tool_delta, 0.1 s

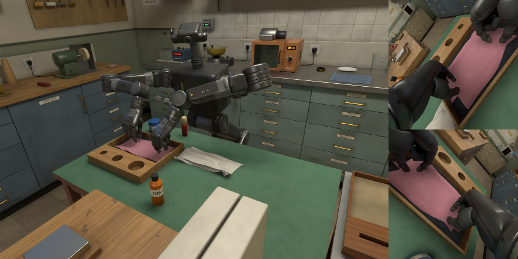R -287 526 992, 1 100 0, -35 0 -94, 7, tips 15 31 125, 16 62 126, 6 43 74, -10 40 66, -21 39 59. L -159 526 887, 1 100 0, 83 -1 56, 7, tips 15 -31 125, 15 -63 125, 6 -43 74, -10 -40 66, -22 -40 59. Base. Camera 556, -2 45 90, 100 5 0

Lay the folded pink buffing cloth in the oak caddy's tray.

R501500505500500500501t500500500i500500500m500500500r500500500l501500500 L500500505500500500501t500501500i500500501m500500500r500500500l500500499 B500500500
